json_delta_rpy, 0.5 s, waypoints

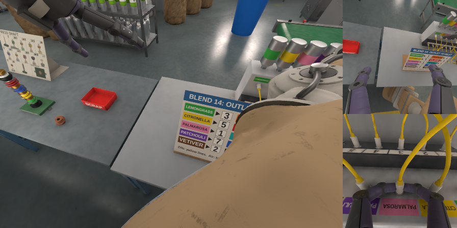R 14 -805 175, 19 -37 -91, 89 46 0, 9, tips 0 -13 128, 0 12 129. L 364 -165 502, 11 -57 -82, -83 -51 25, 126, tips 0 75 146, 0 -74 147. Base. Head -45 52. Camera 65 -54 648, 43 -43 -79, -71 -71 0

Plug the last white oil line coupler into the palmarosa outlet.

{"right": {"position": {"x": 0.9, "y": 0.0, "z": 0.6}, "rotation": {"roll": -0.2, "pitch": -0.2, "yaw": 0.0}, "grip": 0.00, "thumb": {"thumb_x": 0.0, "thumb_y": 16.6, "thumb_z": -10.8}, "index": {"index_x": 0.0, "index_y": -26.1, "index_z": -19.8}}, "left": {"position": {"x": 1.3, "y": -0.1, "z": -0.1}, "rotation": {"roll": -0.1, "pitch": 0.2, "yaw": 0.0}}, "base": {"forward": 0.6, "left": 0.1, "turn_left": 0.0}}
